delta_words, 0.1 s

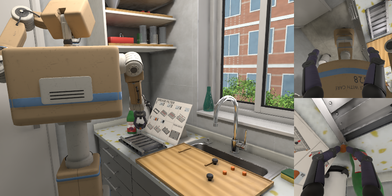R -69 482 1459, -1 98 20, -100 1 -7, 12, tips 0 -14 146, 0 15 146. L -414 48 1150, 0 100 0, 98 0 20, 126, tips 0 75 146, 0 -74 147. Base. Camera 552, -1 17 99, 100 4 0

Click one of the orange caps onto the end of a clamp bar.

R left 1 down 4 close 12t500509496i500485494 L right 0 B500500500
